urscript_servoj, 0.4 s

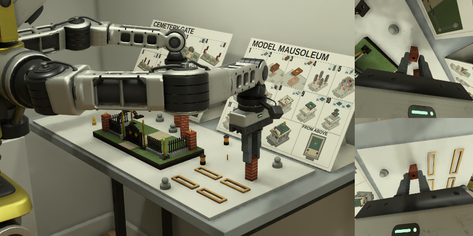R joints 100 64 -106 88 -86 83 -74, 468 -390 71, 0 -1 -100, -99 -12 0, 22. L joints 94 0 -103 44 102 -83 85, 573 23 71, 0 -1 -100, 68 -73 0, 25. Torso joints 398. Base. Camera -445 -1271 618, 58 74 -33, 78 -63 -3
servoj([1.7458, 1.1175, -1.8492, 1.5344, -1.4974, 1.4558, -1.2908]) # right
rq_move(204) # right
servoj([1.6363, 0.0010, -1.8021, 0.7600, 1.7880, -1.4564, 1.4888]) # left
rq_move(197) # left
set_torso([0.398])
set_base([0.000, 0.000, 0.0000])

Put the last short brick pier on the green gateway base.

servoj([1.7589, 1.1221, -1.8424, 1.5403, -1.4958, 1.4704, -1.2892]) # right
rq_move(255) # right
servoj([1.6442, 0.0070, -1.7956, 0.7671, 1.7906, -1.4630, 1.4903]) # left
rq_move(255) # left
set_base([0.000, 0.000, -0.0001])
